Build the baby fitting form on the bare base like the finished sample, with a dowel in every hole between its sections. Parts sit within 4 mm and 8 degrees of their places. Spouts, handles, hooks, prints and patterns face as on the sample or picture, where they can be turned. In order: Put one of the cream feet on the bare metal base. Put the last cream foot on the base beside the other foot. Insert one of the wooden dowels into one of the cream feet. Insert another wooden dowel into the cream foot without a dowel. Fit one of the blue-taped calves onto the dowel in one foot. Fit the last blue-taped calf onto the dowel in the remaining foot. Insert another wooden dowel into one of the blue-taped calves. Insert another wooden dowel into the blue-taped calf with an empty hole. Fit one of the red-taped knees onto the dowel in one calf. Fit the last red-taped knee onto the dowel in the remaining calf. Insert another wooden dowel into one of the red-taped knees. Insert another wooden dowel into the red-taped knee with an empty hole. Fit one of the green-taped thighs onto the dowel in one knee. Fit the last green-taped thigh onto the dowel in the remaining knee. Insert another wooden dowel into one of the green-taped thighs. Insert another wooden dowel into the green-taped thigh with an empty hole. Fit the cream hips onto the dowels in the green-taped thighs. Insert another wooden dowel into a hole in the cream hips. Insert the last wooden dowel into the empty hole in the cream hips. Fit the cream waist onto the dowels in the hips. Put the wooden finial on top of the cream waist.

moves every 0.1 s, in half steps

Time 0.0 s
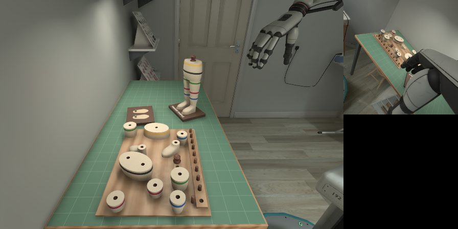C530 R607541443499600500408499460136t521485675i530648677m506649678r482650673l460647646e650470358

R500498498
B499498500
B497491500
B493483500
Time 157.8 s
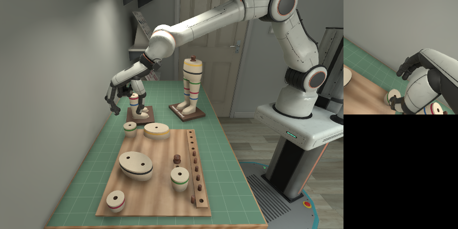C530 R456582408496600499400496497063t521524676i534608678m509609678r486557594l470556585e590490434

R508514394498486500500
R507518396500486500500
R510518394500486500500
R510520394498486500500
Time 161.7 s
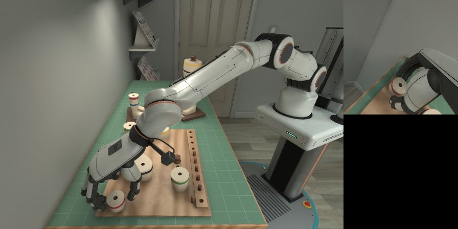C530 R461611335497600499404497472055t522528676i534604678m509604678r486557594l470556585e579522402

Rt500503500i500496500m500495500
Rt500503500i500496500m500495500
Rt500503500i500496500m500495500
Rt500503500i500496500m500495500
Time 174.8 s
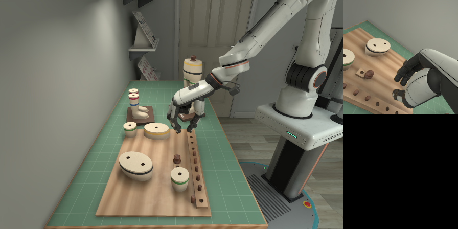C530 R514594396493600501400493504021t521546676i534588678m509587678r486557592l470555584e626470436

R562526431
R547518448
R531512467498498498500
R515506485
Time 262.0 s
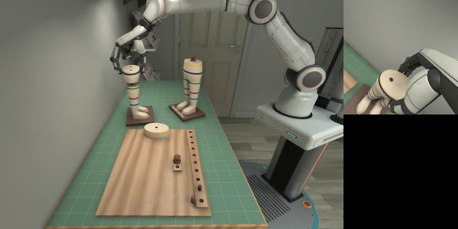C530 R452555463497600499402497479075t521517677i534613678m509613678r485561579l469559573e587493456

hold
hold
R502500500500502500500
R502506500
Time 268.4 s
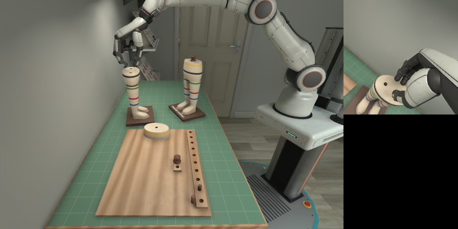C530 R452547463498600499401498483024t521544677i534589678m509589678r486557594l470556585e586493456

hold
R502500500
R504500500
hold
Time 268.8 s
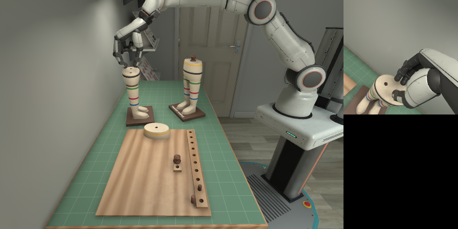C530 R452548463499600499401498483024t521544677i534589678m509589678r486557594l470556585e586493456

R502500498500500498500
hold
R502500498
R504498500
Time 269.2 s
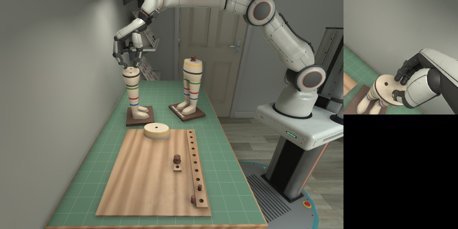C530 R452549462500600499401500483024t521544677i534589678m509589678r486557594l470556585e585494456

hold
R502500498
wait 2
R504498500
hold
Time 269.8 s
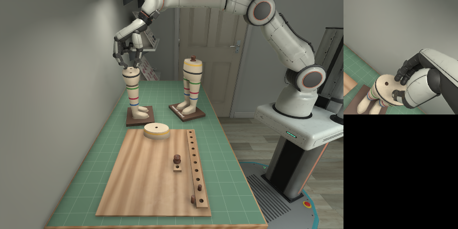C530 R452549462500600499401500483024t521544677i534589678m509589678r486557594l470556585e585494456

R502500500
hold
R502504498
R504508498
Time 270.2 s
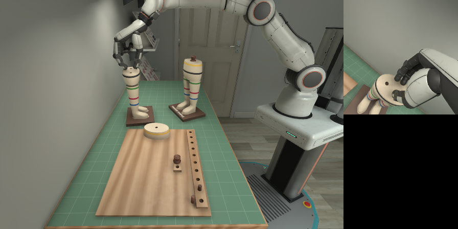C530 R451550462500600499401500483024t521544677i534589678m509589678r486557594l470556585e585494456

R504512500
R504514500
R502510500
R502510500
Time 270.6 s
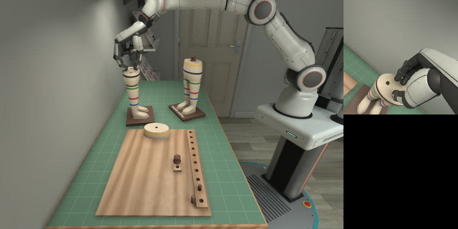C530 R452551462499600500401499483024t521544677i534589678m509589678r486557594l470556585e586494456

R502510500500500498500
hold
hold
Rm500502501
R504516500
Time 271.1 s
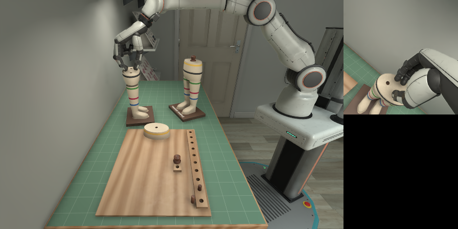C530 R452551462500600500401499483024t521544677i534589678m509589678r486557594l470556585e585494456

R504520500
R504524500
R504530500
R504534500
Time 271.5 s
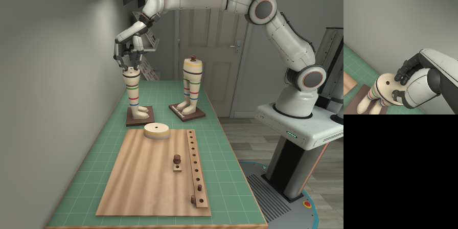C530 R452551462499600500401499483024t521544677i534589678m509589677r486557594l470556585e586493456

R504538500
R504544500
R504546500
R504548500m500503501
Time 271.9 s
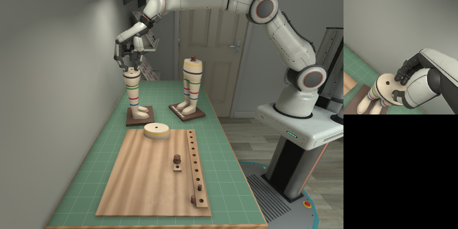C530 R452552462498600500402498483024t521543677i534589678m509588677r486557594l470556585e587493456

R502554500i499501501m500503502
R502558502
R504560502
R504564502
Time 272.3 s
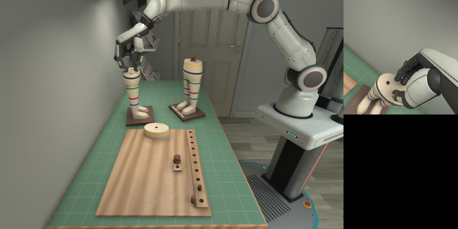C530 R452553462497600500402497483024t521544676i533590678m509589677r486557594l470556585e587492456

R504568502m500503502
R502574502
R496502500500500498500t499499501i501500500
R496502502500500496500i501499500
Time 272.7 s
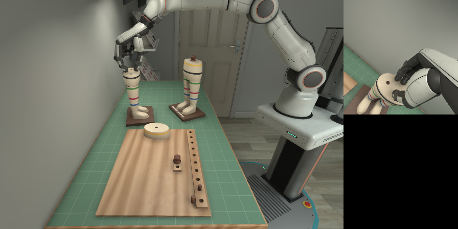C530 R452552462497600500402497483025t521544677i534590678m509591679r486557594l470556585e587492456

hold
Rm500499500
R504504500t501500500
hold
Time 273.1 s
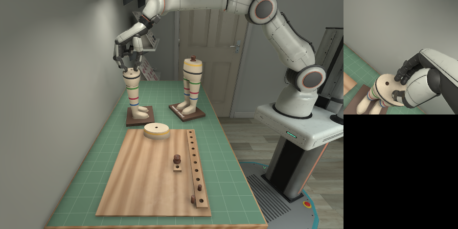C530 R451552462498600500402498483025t521543677i534589678m509591678r486557594l470556585e587493456

R504502502500500496500m501498500
R504494504
R503488506
R500484520500500498500
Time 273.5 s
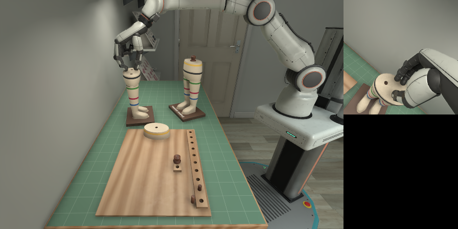C530 R452551464500600500402500483024t522543677i534589678m510589678r486557594l470556585e586494456

R497488534500500496500
R497502532
R500510520
R501506508
